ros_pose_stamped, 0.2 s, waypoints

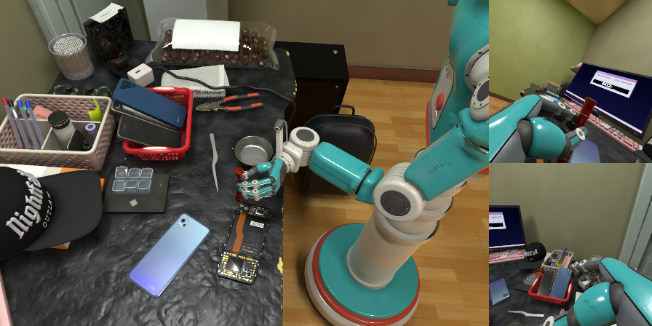R 422 -96 344, -5 79 -61, 99 10 5, 63, tips 10 -8 81, 14 69 82, 3 70 83, -8 70 80, -19 69 68. L 394 232 95, 87 49 -1, 47 -84 -26, 6, tips 12 -25 81, 13 -42 84, 2 -40 83, -9 -39 81, -14 -26 40. Camera 300 585 632, 15 -59 -80, -96 -27 2
right_pose: {position: {x: 0.4224, y: -0.0957, z: 0.3438}, orientation: {x: -0.593, y: -0.674, z: -0.313, w: 0.311}}
right_gripper: {position: 0.0634}
right_thumb: {thumb_x: 0.0098, thumb_y: -0.0076, thumb_z: 0.0813}
right_index: {index_x: 0.0139, index_y: 0.0694, index_z: 0.0821}
right_middle: {middle_x: 0.0026, middle_y: 0.0698, middle_z: 0.0827}
right_ring: {ring_x: -0.0083, ring_y: 0.0701, ring_z: 0.0803}
right_little: {little_x: -0.0186, little_y: 0.0686, little_z: 0.0676}
left_pose: {position: {x: 0.3940, y: 0.2320, z: 0.0949}, orientation: {x: -0.706, y: -0.088, z: -0.651, w: 0.265}}
left_gripper: {position: 0.0061}
left_thumb: {thumb_x: 0.0124, thumb_y: -0.0253, thumb_z: 0.0812}
left_index: {index_x: 0.0133, index_y: -0.0423, index_z: 0.0841}
left_middle: {middle_x: 0.0025, middle_y: -0.0403, middle_z: 0.0834}
left_ring: {ring_x: -0.0085, ring_y: -0.0387, ring_z: 0.0805}
left_little: {little_x: -0.0143, little_y: -0.0258, little_z: 0.0398}

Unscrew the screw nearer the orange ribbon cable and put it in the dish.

right_pose: {position: {x: 0.4227, y: -0.0955, z: 0.3438}, orientation: {x: -0.592, y: -0.674, z: -0.313, w: 0.311}}
left_pose: {position: {x: 0.3941, y: 0.2330, z: 0.1022}, orientation: {x: -0.705, y: -0.065, z: -0.661, w: 0.247}}
left_gripper: {position: 0.0000}
left_thumb: {thumb_x: 0.0111, thumb_y: -0.0390, thumb_z: 0.0752}
left_index: {index_x: 0.0131, index_y: -0.0315, index_z: 0.0808}
left_middle: {middle_x: 0.0028, middle_y: -0.0350, middle_z: 0.0811}
left_ring: {ring_x: -0.0083, ring_y: -0.0376, ring_z: 0.0802}
left_little: {little_x: -0.0135, little_y: -0.0259, little_z: 0.0395}
